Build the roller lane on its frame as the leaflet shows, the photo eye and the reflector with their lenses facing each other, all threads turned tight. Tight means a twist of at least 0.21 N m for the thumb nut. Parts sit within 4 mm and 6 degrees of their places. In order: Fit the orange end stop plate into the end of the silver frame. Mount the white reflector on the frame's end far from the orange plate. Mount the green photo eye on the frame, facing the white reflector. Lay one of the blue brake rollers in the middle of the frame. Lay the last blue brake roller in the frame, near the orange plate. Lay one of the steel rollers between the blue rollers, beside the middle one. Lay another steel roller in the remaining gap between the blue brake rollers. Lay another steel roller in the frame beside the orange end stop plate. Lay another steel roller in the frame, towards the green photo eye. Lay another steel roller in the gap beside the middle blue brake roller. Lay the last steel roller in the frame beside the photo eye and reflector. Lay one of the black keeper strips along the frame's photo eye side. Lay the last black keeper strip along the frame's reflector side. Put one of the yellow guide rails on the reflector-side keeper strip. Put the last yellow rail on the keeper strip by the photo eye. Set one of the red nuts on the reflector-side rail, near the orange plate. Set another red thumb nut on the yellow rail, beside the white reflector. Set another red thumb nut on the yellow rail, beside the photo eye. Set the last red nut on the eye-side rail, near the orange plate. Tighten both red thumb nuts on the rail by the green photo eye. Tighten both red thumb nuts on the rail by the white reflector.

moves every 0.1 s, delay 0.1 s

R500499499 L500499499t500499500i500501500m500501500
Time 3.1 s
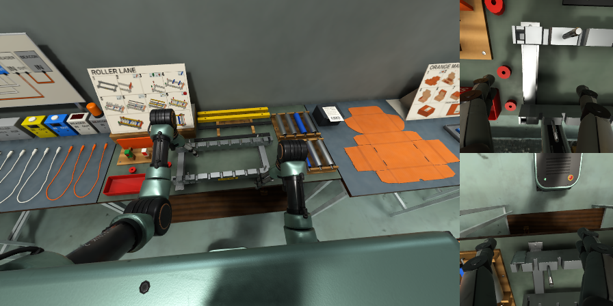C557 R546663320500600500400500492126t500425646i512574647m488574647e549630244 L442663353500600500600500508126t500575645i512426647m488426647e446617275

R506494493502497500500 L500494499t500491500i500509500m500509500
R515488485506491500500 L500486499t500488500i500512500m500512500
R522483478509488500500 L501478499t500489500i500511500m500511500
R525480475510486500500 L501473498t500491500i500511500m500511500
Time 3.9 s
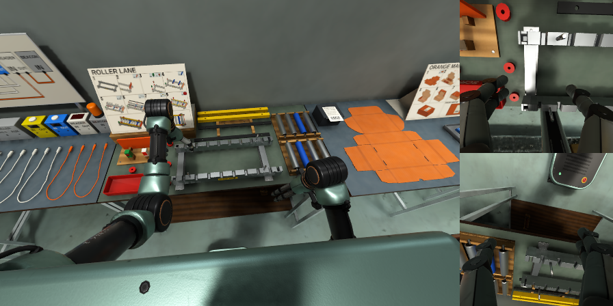C557 R560652307499598519407506464126t500425646i512574647m488574647e577628227 L442653353500600500600500508092t500557646i512448647m488448647e446616277

R501497497 Lt500493500i500511500m500511500
R498499500500500500500 Lt500492500i500511500m500511500
Lt500491500i500512500m500512500
Lt500491500i500512500m500512500
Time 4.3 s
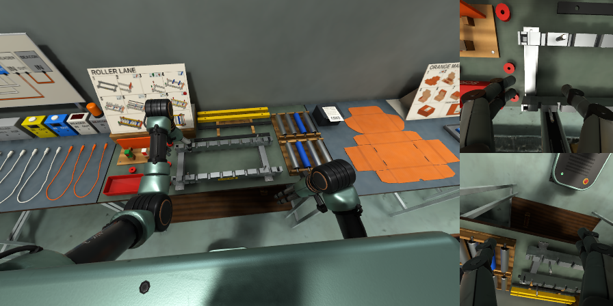C557 R561651306498598521408506462126t500425646i512574647m488574647e586625224 L442653353500600500600500508071t500549646i512461647m488461647e446616277

R501499498 Lt500491500i500512500m500512500
L500498498t500491500i500513500m500513500
L500498498t500489500i500507500m500507500
L500498498t500488500i500506500m500506500
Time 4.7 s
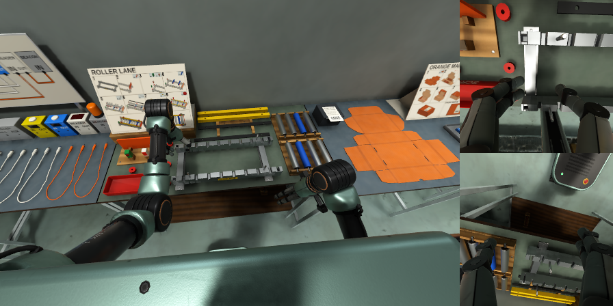C557 R561651306498598521408506462126t500425646i512574647m488574647e585625224 L442653353500600500600500508047t500538646i512475647m488475647e446616277

Lt500487500i500504500m500504500
Lt500494499i500502499m500502499
Lt500491497i500508498m500508498
Lt500496500i500501500m500501500
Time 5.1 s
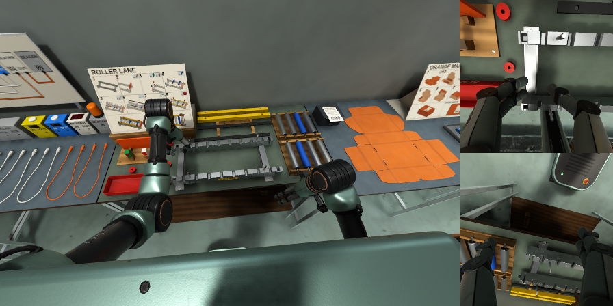C557 R561651306498598521408506462126t500425646i512574647m488574647e586625224 L443653353500600500600500508030t500526646i512479647m488479647e446616277

Lt500490497i500506498m500506498 B508504501
Lt500481493i500513495m500513495 B521511503
Lt500500501i500498501m500498501 B535517504
B541520505
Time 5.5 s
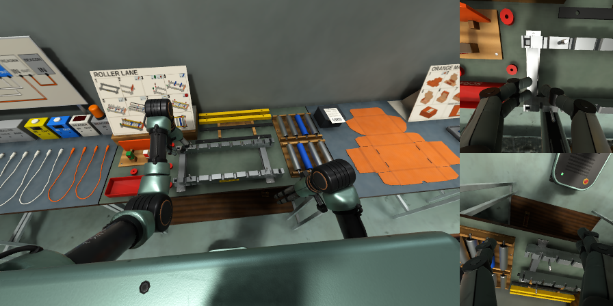C556 R560651307498598521408506462126t500425646i512574647m488574647e585625226 L442652355500600501600500508006t500512641i512488643m488488643e445616278

Li500491503m500491503 B540520505
B529515504
B513507502
hold
